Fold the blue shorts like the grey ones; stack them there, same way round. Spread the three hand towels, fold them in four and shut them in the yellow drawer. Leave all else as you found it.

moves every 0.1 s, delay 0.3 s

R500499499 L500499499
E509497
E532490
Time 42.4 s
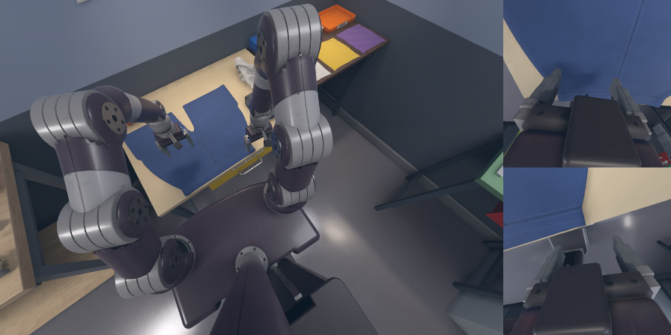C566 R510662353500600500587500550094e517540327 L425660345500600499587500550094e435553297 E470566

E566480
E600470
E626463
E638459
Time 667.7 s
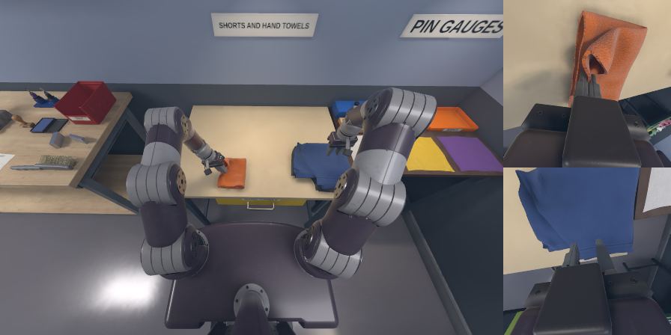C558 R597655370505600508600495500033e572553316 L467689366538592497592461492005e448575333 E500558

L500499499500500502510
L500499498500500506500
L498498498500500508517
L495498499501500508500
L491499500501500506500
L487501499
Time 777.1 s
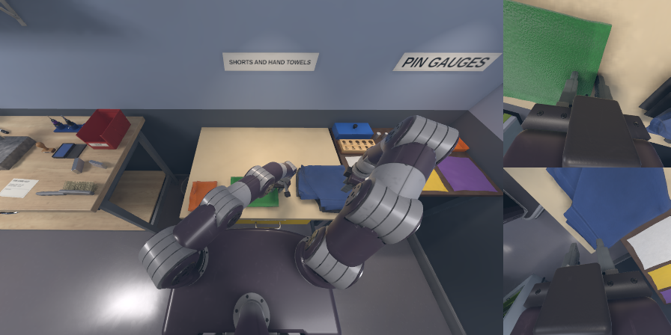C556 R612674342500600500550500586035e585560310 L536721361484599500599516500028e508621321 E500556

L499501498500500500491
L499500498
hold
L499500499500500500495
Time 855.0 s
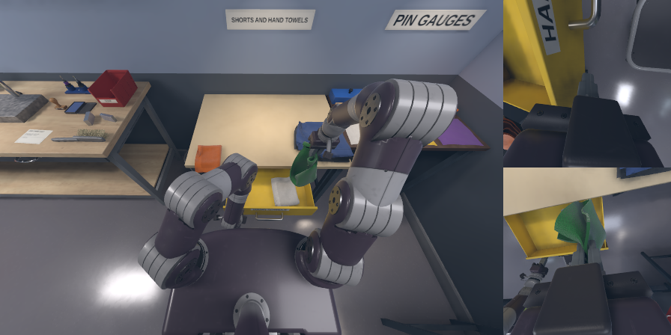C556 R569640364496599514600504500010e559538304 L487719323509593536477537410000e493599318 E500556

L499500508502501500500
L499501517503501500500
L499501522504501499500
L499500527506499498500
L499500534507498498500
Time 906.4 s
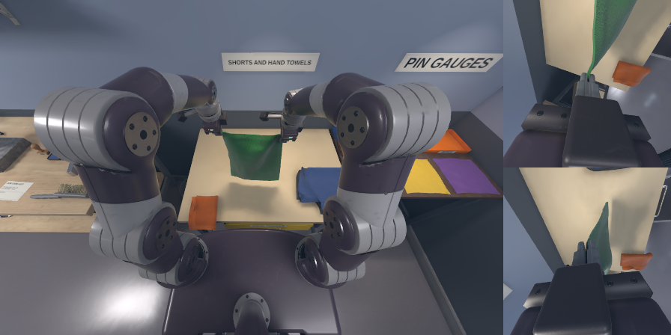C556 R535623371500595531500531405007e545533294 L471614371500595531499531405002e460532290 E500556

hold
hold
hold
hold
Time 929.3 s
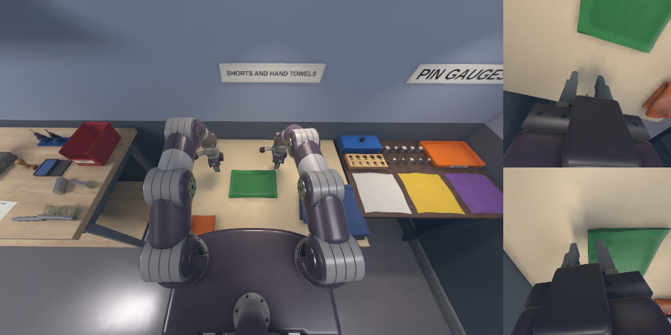C556 R539702394499600506515506401035e543596342 L455694383501600504505504400035e455582339 E500556

R503494489501484501500 L484489477499494500500
R503495489501484501500 L484489477499494500500
R502496489500483501500 L484490478499493500500
R501497489500483501500 L484490478498493500500
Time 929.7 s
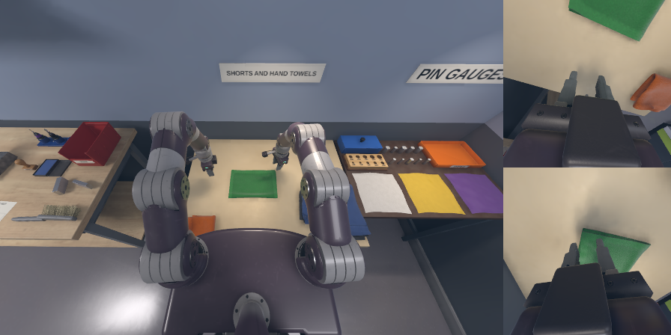C556 R540700390496600506539507408035e545590340 L448690374500600503515503401038e451574334 E500556

R501497490501483501500 L484490478498494500500
R500498489501483501500 L484490477499494500500
R500498489501483501500 L484490477499493500503
R499499489501484501500 L483491477499493500500
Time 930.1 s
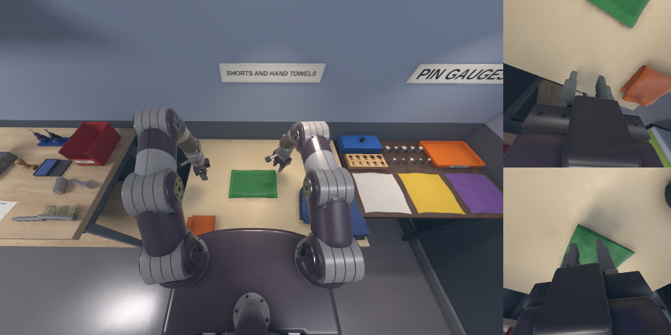C556 R541698386494600506560509420035e546587339 L441686365500600501524501403038e446568330 E500556

R499500490501484501500 L484491478499493500500
R499501490500483501500 L484491478499493500500
R499501490500483501500 L484491478500493501500
R499502489501483501500e501501499 L483492477500493501500e488489491
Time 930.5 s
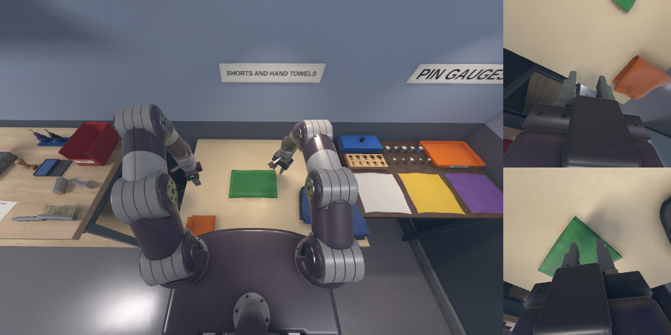C556 R541698382491599506577511437035e547584338 L434682356500600500533500406041e442563325 E500556

R498502489501483501500 L483492477500493500500
R498504489501483501500 L483492477500493500500
R498505488501483501500 L483493477499493500500
R498505489501484501500 L484492477499493500500
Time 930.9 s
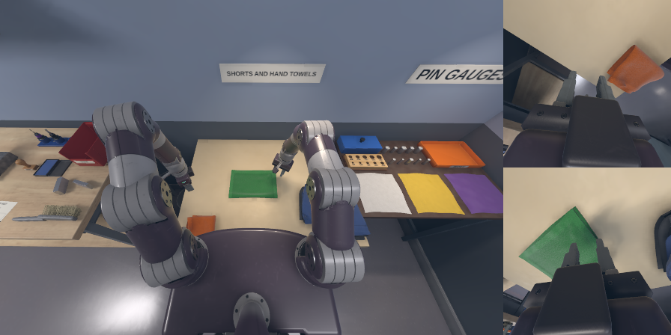C556 R540700378488599504590513458035e548585337 L427680347500600500543500410041e437559320 E500556

R498505490501483501500 L484492478499493501500
R498505491501483501500 L486494481500494501500
R499504493501484501500 L490496486500496500500
R500502496500491501500 L495497492
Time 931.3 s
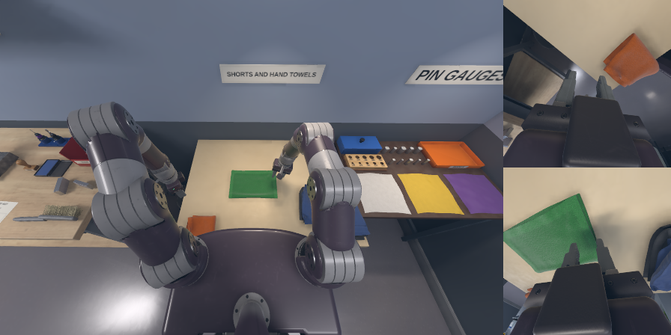C556 R539703374486599502597514482035e548585337 L420677338501600500552500415041e432555314 E500556

hold
hold
R500499499500500500500
hold
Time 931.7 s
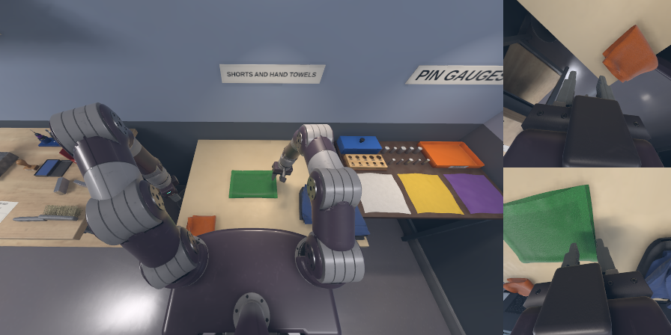C556 R539704372484599500599516500035e548587337 L416675333500600500556500417041e429553311 E500556

L500499499500499500500
R501504499
R500512500
R500517501
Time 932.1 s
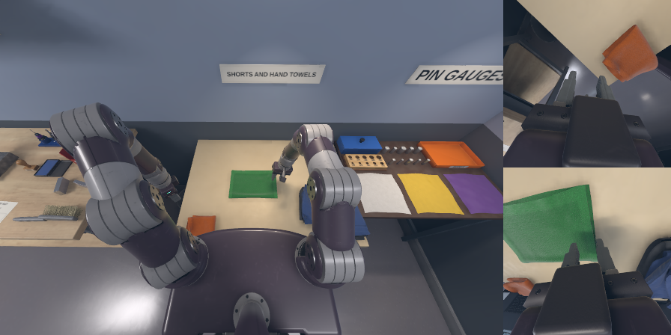C556 R539704371485599500599515500035e548587337 L416676333500600500556500417041e429553310 E500556

R499519502
R499519502
R499519502
R500515501
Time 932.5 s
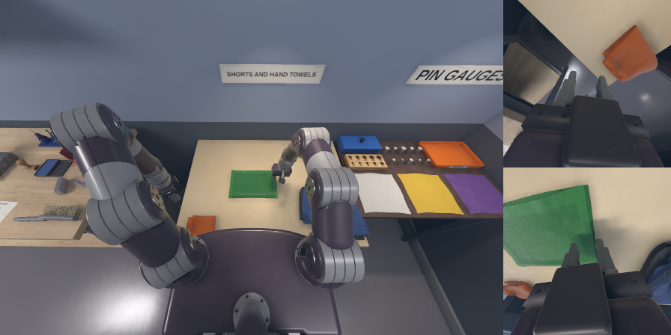C556 R538710372484599500599516499035e548591338 L416675333500600500557500418041e429553311 E500556

hold
hold
hold
hold
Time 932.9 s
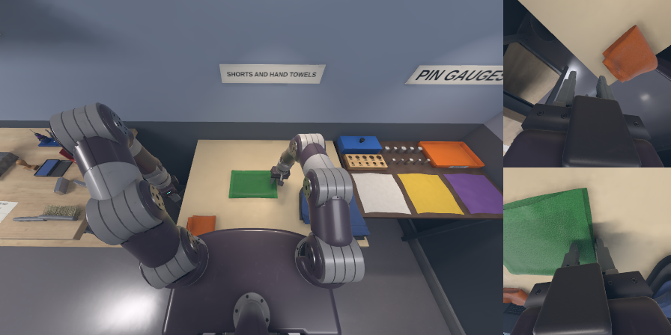C556 R538717373485599499599515500035e548599339 L416675333500600500557500418041e429553310 E500556

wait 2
R500502500
R500504499
R501505499
R501505499
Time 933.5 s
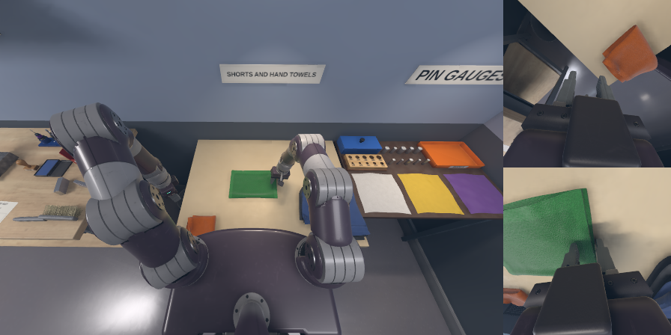C556 R538717373485599500599515499035e548599339 L416676333500600500557500418041e429553310 E500556

R501505499
R500505499
R500506499
R500499499
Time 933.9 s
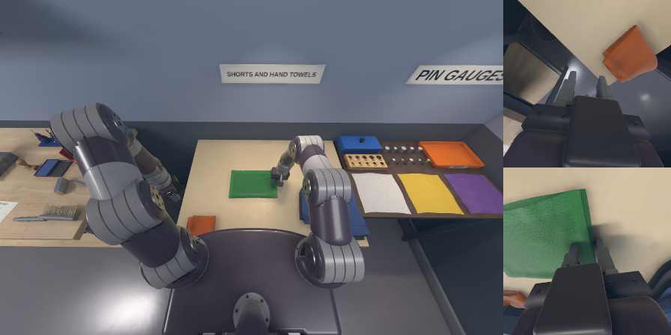C556 R538720373485599500599515500035e548601339 L416675333500600500557500418041e429553311 E500556

hold
hold
R501500499
hold
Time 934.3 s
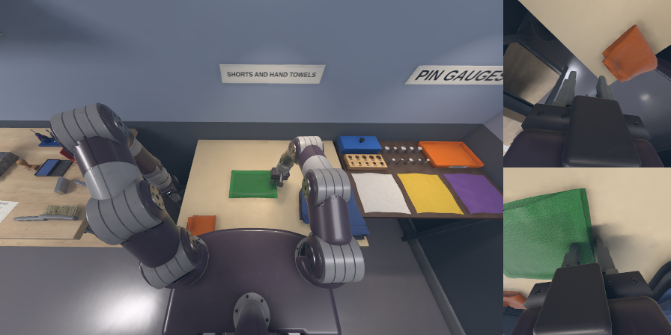C556 R538720373485599500599515500035e548602340 L416676333500600500557500418041e429553311 E500556

hold
hold
hold
R500501499
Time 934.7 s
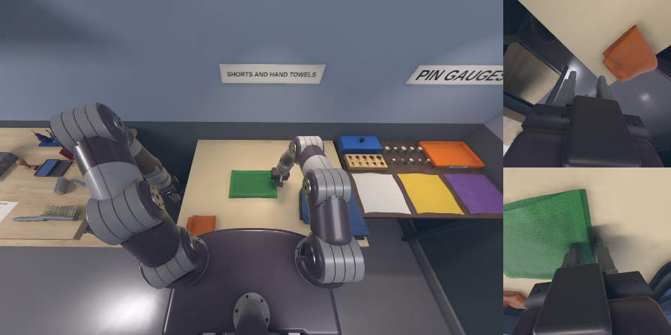C556 R538720373484599500599516500035e548602340 L416675333500600500557500418041e429553311 E500556

hold
R500500499501500500492
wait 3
R501501499500500500490
R501501498500500500490
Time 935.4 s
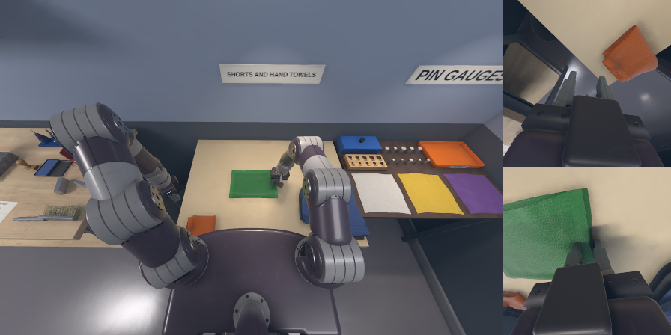C556 R538720373484599501599516500027e548602339 L416676333500600500557500418041e429553311 E500556

R501501498500500500492
hold
R501500498
hold
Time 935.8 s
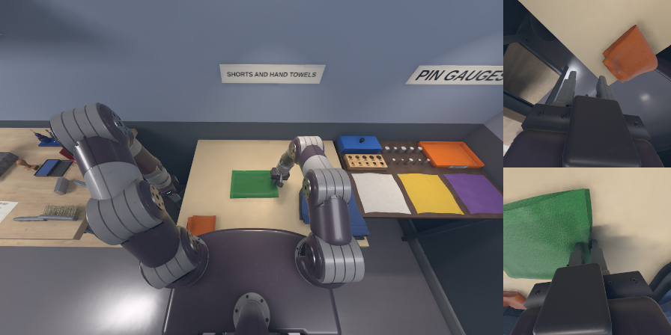C556 R538720373484599501599516500018e548602340 L416676333500600500557500418041e429553311 E500556

R501501498499500500495
R501501498499500500495
hold
R501501498
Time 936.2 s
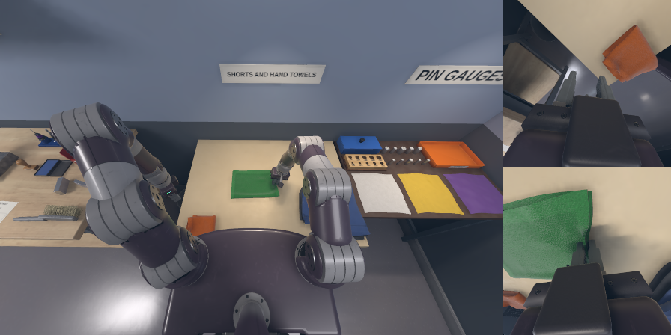C556 R538720373484599501599516500011e548601339 L416676333500600500557500418041e429553311 E500556

hold
R501500498
hold
R501501498500500500490
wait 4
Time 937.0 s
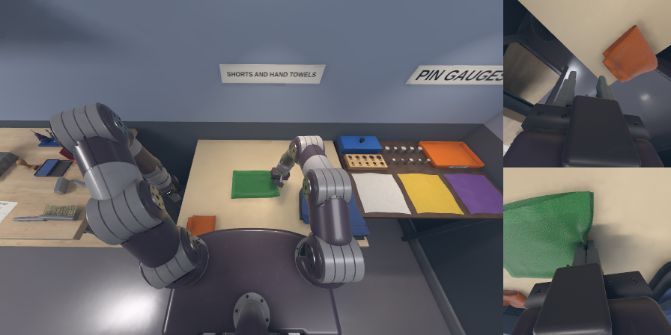C556 R538720373484599500599516499005e548601339 L416676333500600500557500418041e429553311 E500556

R501500499
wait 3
R499496499500500499500
R498490499
R496484499500500498500
R494481499500500498500
